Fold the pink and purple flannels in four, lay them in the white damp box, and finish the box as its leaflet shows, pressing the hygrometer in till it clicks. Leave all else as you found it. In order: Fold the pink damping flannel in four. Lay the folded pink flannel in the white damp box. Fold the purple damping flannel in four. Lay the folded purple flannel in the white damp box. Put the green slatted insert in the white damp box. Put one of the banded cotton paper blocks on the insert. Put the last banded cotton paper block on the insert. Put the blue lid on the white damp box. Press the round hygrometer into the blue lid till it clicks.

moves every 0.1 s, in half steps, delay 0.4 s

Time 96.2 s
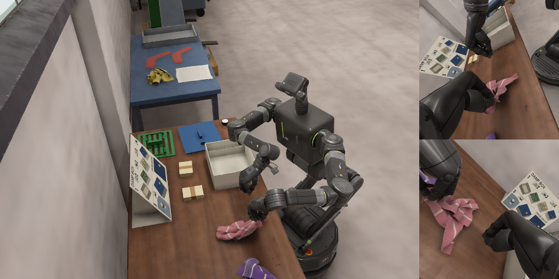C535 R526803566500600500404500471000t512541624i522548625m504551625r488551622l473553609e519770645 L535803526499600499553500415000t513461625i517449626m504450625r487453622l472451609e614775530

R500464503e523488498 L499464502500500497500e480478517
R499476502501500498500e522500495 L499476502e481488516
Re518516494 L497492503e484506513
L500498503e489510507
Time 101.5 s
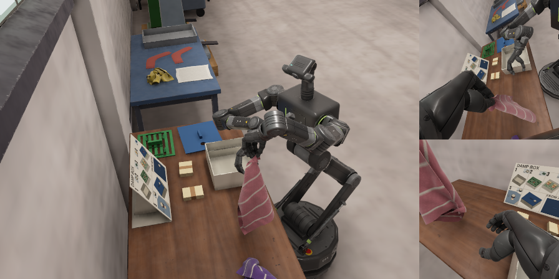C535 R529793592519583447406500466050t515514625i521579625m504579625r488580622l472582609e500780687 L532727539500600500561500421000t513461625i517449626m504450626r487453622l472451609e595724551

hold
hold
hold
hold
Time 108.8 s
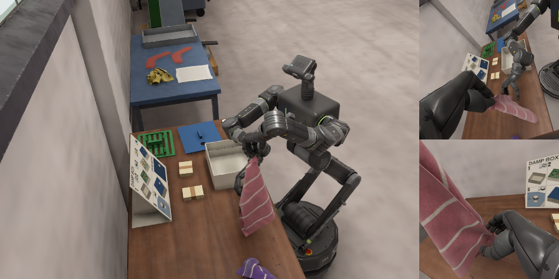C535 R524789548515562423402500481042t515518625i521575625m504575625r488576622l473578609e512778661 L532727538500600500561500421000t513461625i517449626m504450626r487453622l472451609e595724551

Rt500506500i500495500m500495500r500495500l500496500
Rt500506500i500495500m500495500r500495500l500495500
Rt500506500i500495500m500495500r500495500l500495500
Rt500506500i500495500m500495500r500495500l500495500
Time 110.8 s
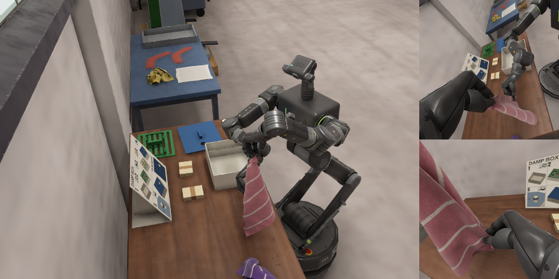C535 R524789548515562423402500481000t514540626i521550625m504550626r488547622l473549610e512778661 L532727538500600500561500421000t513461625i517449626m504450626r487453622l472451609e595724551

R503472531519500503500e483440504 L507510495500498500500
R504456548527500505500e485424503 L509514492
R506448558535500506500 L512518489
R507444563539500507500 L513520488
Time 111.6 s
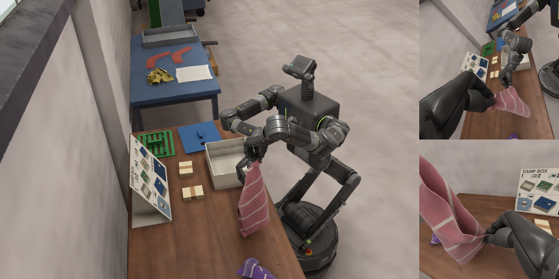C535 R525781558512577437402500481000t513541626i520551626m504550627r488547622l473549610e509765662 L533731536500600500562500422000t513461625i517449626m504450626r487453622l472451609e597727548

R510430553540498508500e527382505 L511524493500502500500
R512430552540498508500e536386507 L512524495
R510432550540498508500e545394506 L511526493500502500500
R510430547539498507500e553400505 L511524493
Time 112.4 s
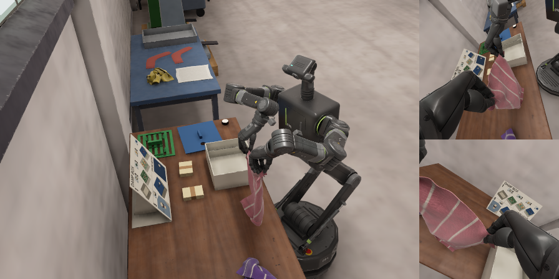C535 R527756583502600491402500479000t513541626i520551626m504550627r488547622l473549610e519723664 L538743530500600500561500421000t513461625i517449626m504450626r487453622l472451609e605737540

R501486511506500502500e517480504 L503502500
R501492508e509486505
Re506490505 L502498501
hold
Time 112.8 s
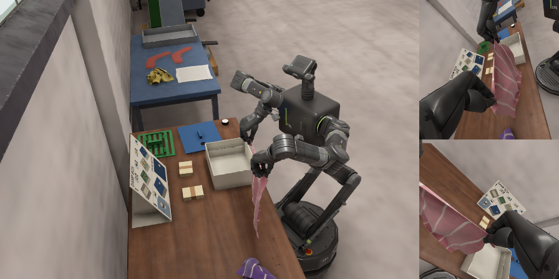C535 R529748589499600508402500479000t513541626i520552626m504550627r488547622l473549610e526713665 L539746530500600500560500420000t513461625i517449625m504449627r487453622l472451609e606739539

hold
R499498504 L503498500
hold
hold
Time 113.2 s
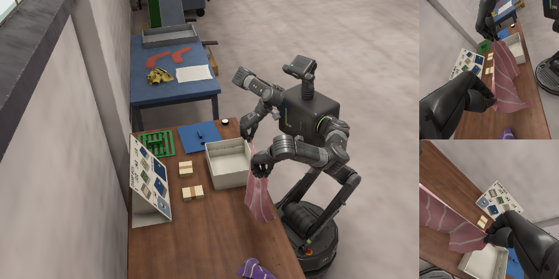C535 R529747590498599510402500478000t513541626i520552626m504550627r488547622l473549610e529709666 L539746530500600500560500420000t513461625i517449626m504448627r487453622l472451609e607739539

hold
hold
hold
hold
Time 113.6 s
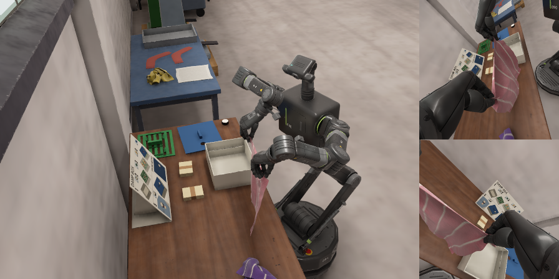C535 R529747590498599510402500478000t513541626i520552626m504551627r488547622l473549610e530709666 L539747530500600500560501420000t513461625i517449626m504448627r487453622l472451609e607739539

hold
hold
hold
hold
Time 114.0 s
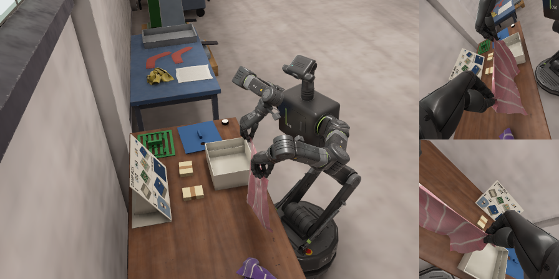C535 R529747590498599510402500478000t513541626i520552626m504551627r488547622l473549610e530709666 L539747530500600500560501420000t513461625i517449626m504448627r487453622l472451609e607739539

hold
hold
hold
hold
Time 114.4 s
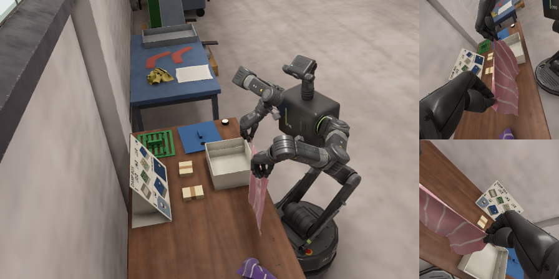C535 R529747590498599510402500478000t513541626i520552626m504551627r488547622l473549610e530709666 L539747530500600501560501420000t513461625i517449626m504448627r487453622l472451609e607739539

hold
hold
hold
hold
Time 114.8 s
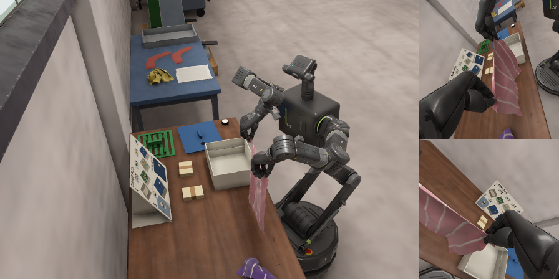C535 R529747590498599510402500478000t513541626i520552626m504551627r488547622l473549610e530709666 L539747530500600501560501420000t513461625i517449626m504448627r487453622l472451609e607739539

hold
hold
hold
hold
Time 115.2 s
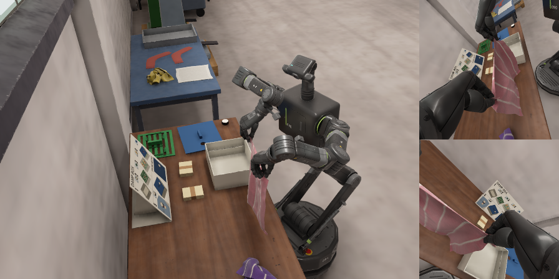C535 R529747590498599510402500478000t513541626i520552626m504551627r488547622l473549610e530709666 L539747530500600501560501420000t513461625i517449626m504448627r487453622l472451609e607739539

hold
hold
hold
hold
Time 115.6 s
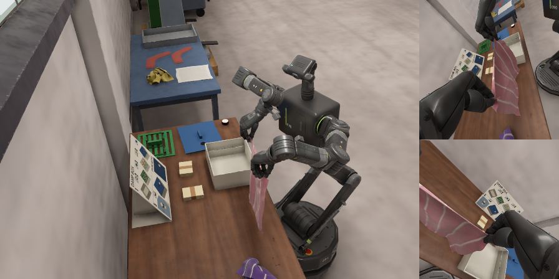C535 R529747590498599510402500478000t513541626i520552626m504551627r488547622l473549610e530709666 L539747530500600501560501420000t513461625i517449626m504448627r487453622l472451609e607739539

hold
hold
hold
hold
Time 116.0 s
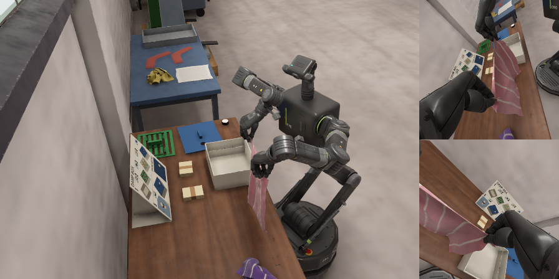C535 R529747590498599510402500478000t513541626i520552626m504551627r488547622l473549610e530709666 L539747530500600501560501420000t513461625i517449626m504448627r487453622l472451609e607739539

hold
hold
hold
hold
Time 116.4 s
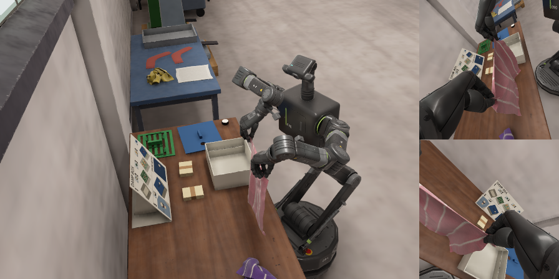C535 R529747590498599510402500478000t513541626i520552626m504551627r488547622l473549610e530709666 L539747530500600501560501420000t513461625i517449626m504448627r487453622l472451609e607739539

hold
hold
hold
hold
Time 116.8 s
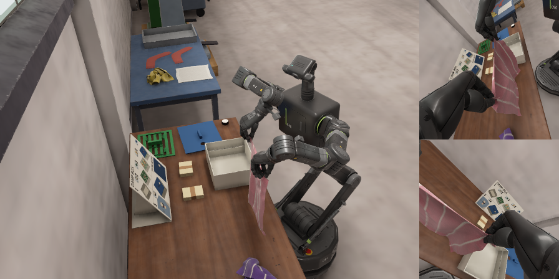C535 R529747590498599510402500478000t513541626i520552626m504551627r488547622l473549610e530709666 L539747530500600501560501420000t513461625i517449626m504448627r487453622l472451609e607739539

R525506508493500499500e502492507 L526504506
R548514512488500498500e511478515 L549512510497500500500
R558526512487500497500e508482515 L561526512
R548536509487500497500 L549538510
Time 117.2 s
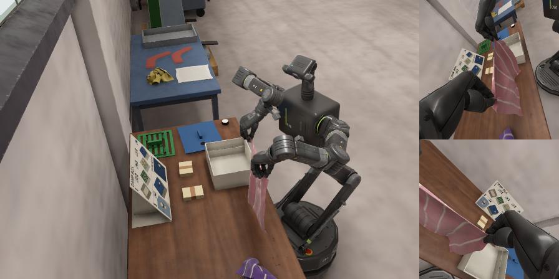C535 R529747590498599510402500478000t513541626i520552626m504551627r488547622l473549610e530709666 L539747530500600501560501420000t513461625i517449626m504448627r487453622l472451609e607739539

R509550502490500497500 L510550503
R469560497e460538498 L469558497
R439566495 L440562494501494498500
R428564492497500500500 L430562490500490500500
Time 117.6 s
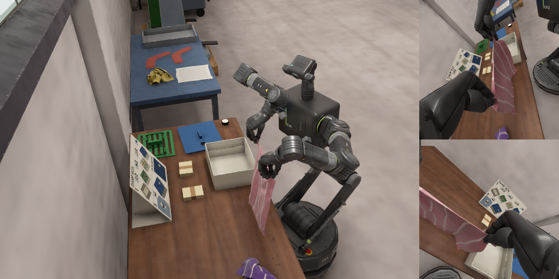C535 R538751591499600502402500478000t513541626i520552626m504551627r488547622l473549610e531706669 L549752532499600499560500420000t513461625i517449626m504449627r487453622l472451609e619746534

R427562491 L428560489500486500500e462512507
R428564489 L428560489499484502500
R424568491 L427562488497480500500
R417572490e467546501 L419568487497476500500
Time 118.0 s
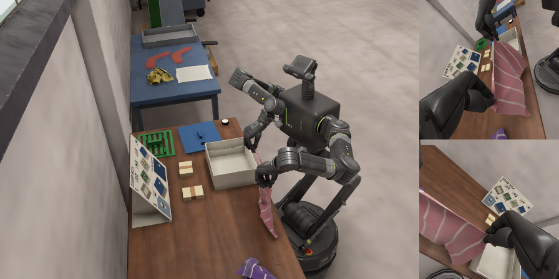C535 R531762590500600500402500478000t513541626i520552626m504551627r488547622l473549610e525711669 L541763531500600500562500421000t513461625i517449625m504449627r487453622l472451609e617749534

R412576489e471548497 L415572489499472502500
R412576489e473552495 L414574488499474502500
R417574490e475556492 L419572487499478502500
R420572490e480554493 L421566488499482502500
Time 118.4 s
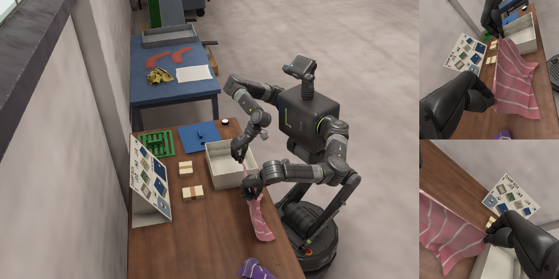C535 R513778587500600500402500478000t513541626i520552626m504551627r488547622l473549610e516722669 L524778527500600500572500431000t513461625i517449626m504449627r487453622l472451609e605754537

R431568492 L432562490
R447560495 L448554493
R483556501 L483552499497502500500
R519552505 L522550505497506500500
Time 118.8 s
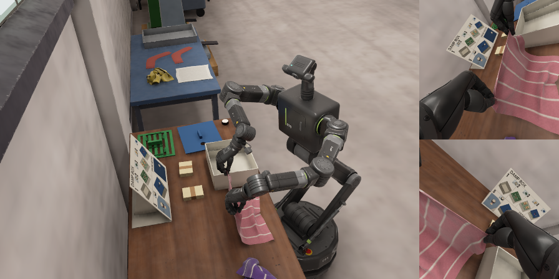C535 R498791584500600500402500478000t513541626i520552626m504551627r488547622l473549610e513729668 L508791525500600500582500442000t513461625i517449626m504449626r487453622l472451609e596757541

R553544511 L556540508499516502500
R573534512e505504491 L578532510500526500500
R581534516e507504488 L583528513500532500500
R577536518e506508484 L581532516500534500500
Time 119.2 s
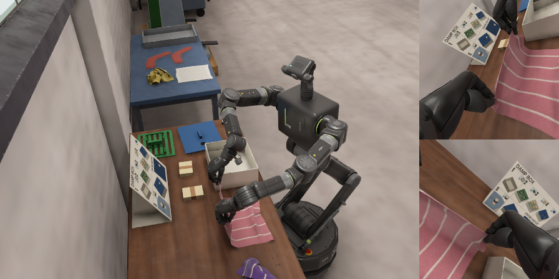C535 R491804583500600500402500478000t513541626i520552626m504551627r488547622l473549610e510739667 L501804524500600499582499443000t513461625i517449625m504449626r487453622l472451609e585762547

R564536517e506514484 L567532514500532500500
R548530512e503520487 L551528511500526500500
R530520507e498524493 L533518507500514500500
R519512505e500516494 L522510505
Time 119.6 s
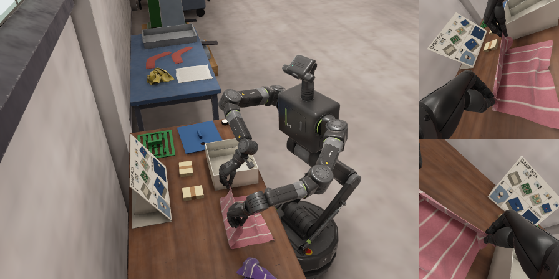C535 R504810585499600499402499478000t513541626i520552626m504551627r488547622l473549610e511739665 L514810525500600499571500430000t513461625i517449625m504449626r487453622l472451609e596767541

R512506505
L507496504
hold
hold
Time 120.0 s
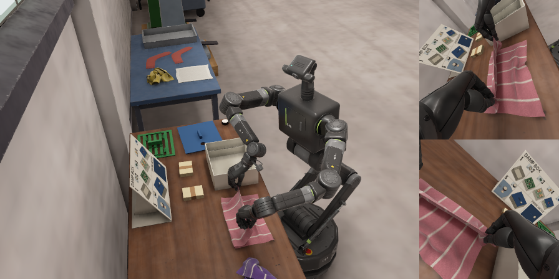C535 R513816586500600499402500478000t513541626i520552626m504551627r488547622l473549610e511743663 L523817527499600499560500420000t513461625i517449625m504449626r487453622l472451609e605772537

hold
L503496503
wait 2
R516508509e496520499 L518506507
R531520513e493540496 L532518511501502498500
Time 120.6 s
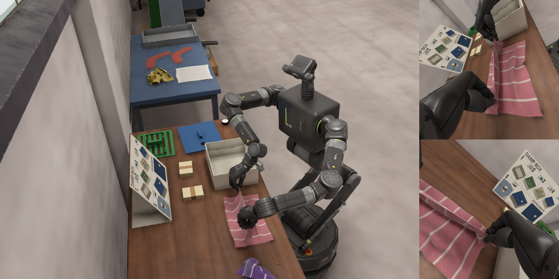C535 R514817586500600500402500478000t513541626i520552626m504551627r488547622l473549610e511743663 L524817527499600499560500420000t513461625i517449625m504449626r487453622l472451609e605772537

R547532519501500498500e491558495 L548530517e554512485
R554536522e494568495 L556534521
R554540522e497576495 L559536521
R550544521e500582497 L554538519
R540542515e504576495 L542538515
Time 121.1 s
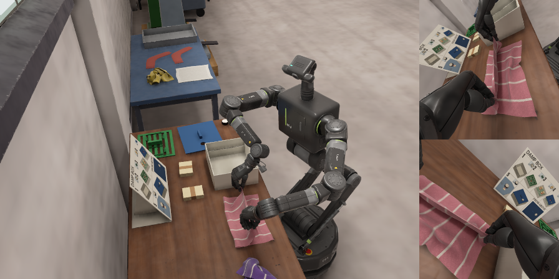C535 R518820588500600500402500478000t513541626i520552626m504551627r488547622l473549610e510746663 L528820528500600500559500419000t513461625i517449625m504449626r487453622l472451609e609773536

R531538510e507568498 L533536510
R523532507e508554496 L526532506
R518524507e508538496 L520522504
R510514506 L512512505
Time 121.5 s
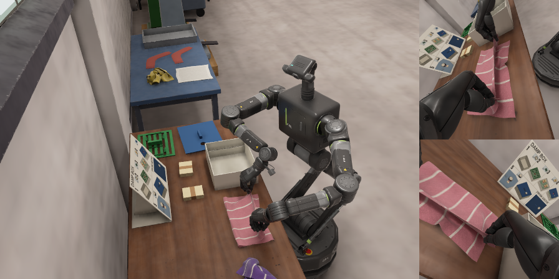C535 R529829592500600500402500478000t513541626i520552626m504551627r488547622l473549610e510764662 L539829532500600500559500419000t513461625i517449625m504449626r487453622l472451609e623776533

hold
R500498503 L503500503498500499500
hold
hold
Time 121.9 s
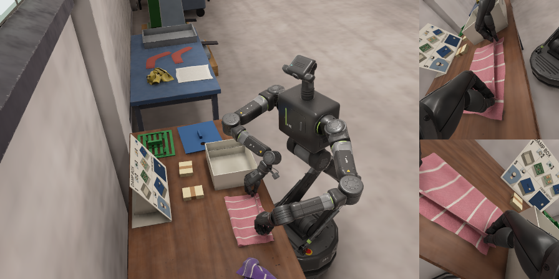C535 R533834592500600500402500478000t513541626i520552626m504551627r488547622l473549610e511772661 L543834533500600500559500419000t513461625i517449625m504449626r487453622l472451609e627778533

hold
R503498503e502508501 L504498501
R505498504t503518493i500491496m500498497r499505501l498505501e503516500 L508498499t504485494i503508497m500502498r499495501l499496501
R509498505t502497498i501508500m500512499r499516501l497513501e504520501 L513498498t503503499i503494501m500488500r499484501l497485502
R512498505t501480499i501522500m500525501r499526501l499526500e506520500 L514498496t502518500i502478500m500478500r499475501l499477501
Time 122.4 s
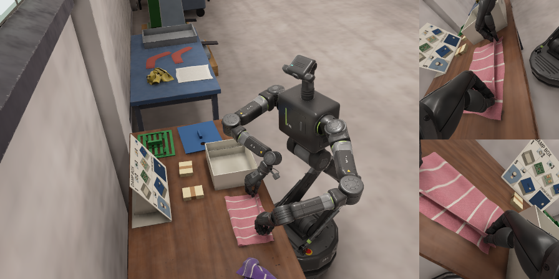C535 R533835592500600500402500478000t513541626i520552626m504551627r488547622l473549610e511773661 L543834533500600500559500420000t513461625i517449625m504449626r487453622l472451609e627778533

R517496504t502475499i500524500m500520500r500524499l501521499e508520496 L518496494t501522500i501477500m501482499r500476500l501477499
R522498505t501478499i500519498m500515499r501515499e510520495 L519498495t500520500i501480499m500485499r501486499
R523498507t500490499i500508499l502507499e509514492 L521496494t500509499i501491499r501493499l502492499
R526498506 L522496492t500502500i500497500
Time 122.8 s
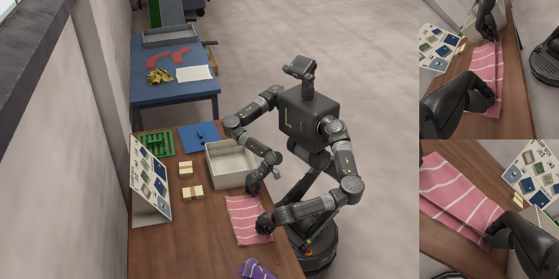C535 R534835593500600500402500478000t514541625i521555627m504556625r487557623l470557611e512776661 L544834532500600500559499420002t514462624i520446626m504443626r486443623l470442611e628778533

R530492507i500500501 L526492491
R533484507i500499500 L527484489
R526470506500498500500 L521470491500496500500i500501500
R517456504500494500500 L514456496500492500500
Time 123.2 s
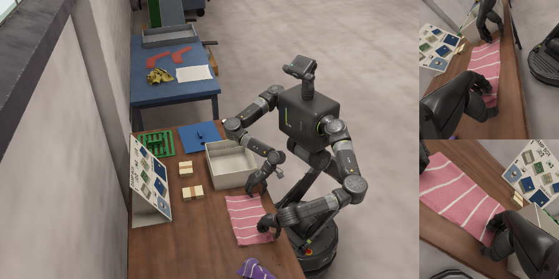C535 R539835594501600500402500478045t515517624i521577625m504576625r487576622l473577609e514780660 L549834530501600500559499420044t515483624i521423625m504424625r487423622l473422609e632777533

R507444504500488500500 L502442501500486500500
R497440503500482500500 L494438508500478500500
R492440501500476500500e483454511 L487438510500472500500
R489442501500474500500e480442514 L487442510500470500500
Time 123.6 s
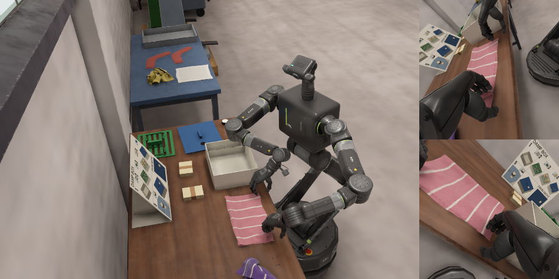C535 R544829594500600500403500476044t515517624i521576625m504576625r487577622l473578609e515778658 L553829528500600500561500421044t515483624i521424626m504424625r487423622l473421609e636775533

R492454501500478500500e484446513 L488454508500474500500
R494466500500482500500e489456509 L492466506500478500500
R499480502e493466505 L495478506
R499488502e497474500 L499488504500496500500
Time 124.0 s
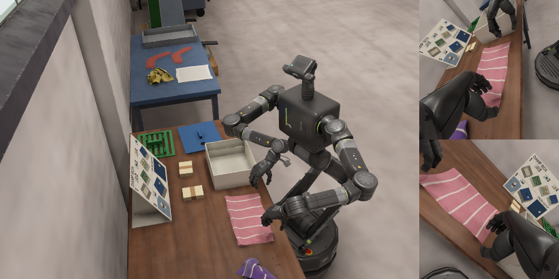C535 R543818594500600500407500462044t515517624i521576625m504577625r487577622l473578609e511769661 L551818529500600500574500433044t515483624i521424626m504424625r487423622l473421609e639771532

R499492502e498484499 L500494503
hold
L500496503
hold
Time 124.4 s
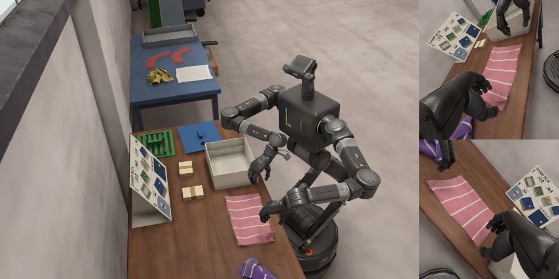C535 R543813594500600500411500455044t515517624i521576625m504577625r487577622l473578609e509762662 L549813530501600500581500441044t515483624i521424626m504424625r487423622l473421609e641770532

hold
hold
R484502491500486500500 L495502512500508500500
R466506479499470502500 L489506522500516500500
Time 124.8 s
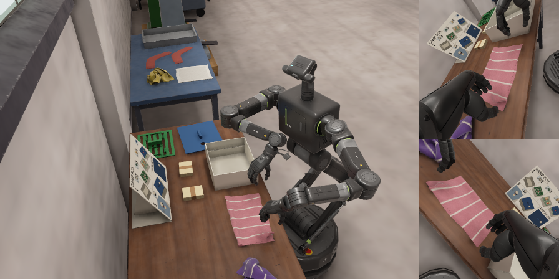C535 R542813594500600500411500455044t515517624i521576625m504577625r487577622l473578609e509761662 L549813529501600500581500441044t515483624i521424626m504424625r487423622l473421609e641770532

R445510466497454500500 L483510530500524500500
R437512460498446499500 L477510533499530502500
R432512456498442499500e478502542 L478512536499532502500
R432512456499442502500 L478512536500532500500
R431510455497440500500 L480512536500532500500
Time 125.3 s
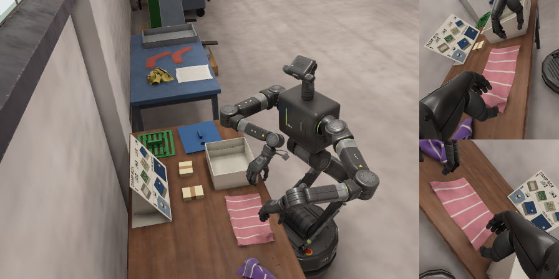C535 R539814592500600500416500446044t515517624i521576625m504577625r487577622l473578609e507761665 L548814531501600500577500437044t515483624i521424626m504424625r487423622l473421609e639770532

R432512456497440500500 L478514536500534500500
R431512455497440500500 L476514538500534500500
R438514453497444500500 L478514539500532500500
R454520443497448500500 L483520548500532500500e457506508
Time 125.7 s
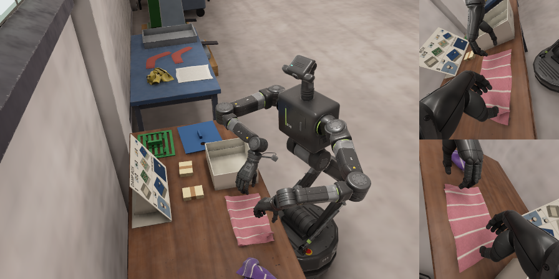C535 R526816583500600501442501418044t515517624i521576625m504577625r487577622l473578609e503762673 L544816538500600500562500422044t515483624i521424626m504424625r487423622l473421609e631773532

R473528436497452500500 L487530559500534500500
R493540434497458500500 L489540566499534502500
R505550439497466500500 L490550565500530500500
R509554458499478502500 L494552547500522500500
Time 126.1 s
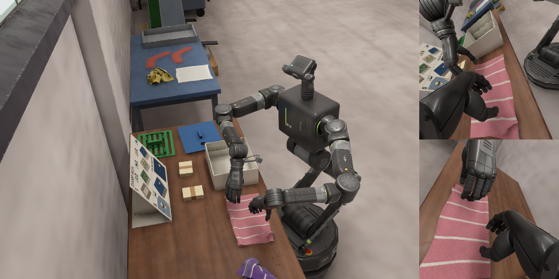C535 R511820571500600501484501401044t515517624i521576625m504577625r487577622l473578609e504767672 L538820546500600500539500408044t515483624i521424626m504424625r487423622l473421609e619776534

R507552480499488502500 L498550527500512500500
R502540494 L500538513
R502524501 L500526506
R500510503
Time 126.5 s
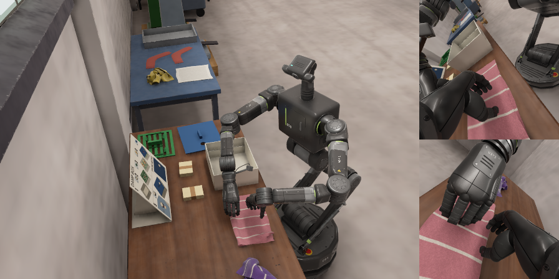C535 R509828559501600500510500400044t515517624i521576625m504577625r487577622l473578609e512774661 L536828557500600500520500402044t515483624i521424626m504424625r487423622l473421609e614779536

L502502501
hold
hold
hold
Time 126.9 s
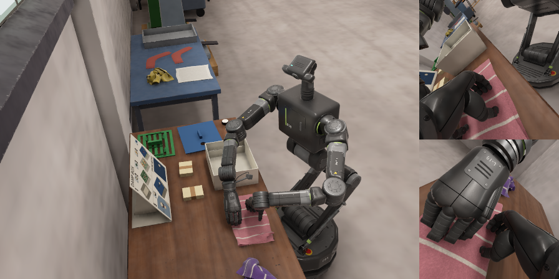C535 R510837556500600500515500401044t515517624i521576625m504577625r487577622l473578609e517779656 L536837560500600500515500401044t515483624i521424626m504424625r487423622l473421609e612783538

R500500503t500503500i500498500m500498500r500496500l500498500 L500500503t500497500i500504500m500503500r500504500l500501500
Rt500505500i500495500m500495500r500494500l500496500 L500502503t500495500i500506500m500505500r500506500l500504500
Rl500496500 Lt500495500
Ri500495500m500496500r500494500l500496500 Lt500495500i500506500m500505500r500506500l500504500
Rt500504500i500496500m500496500r500494500l500496500 Lt500495500i500506500m500505500r500506500l500504500
Ri500496500m500496500r500494500l500495500 Lt500495500i500507500m500505500r500506500l500504500
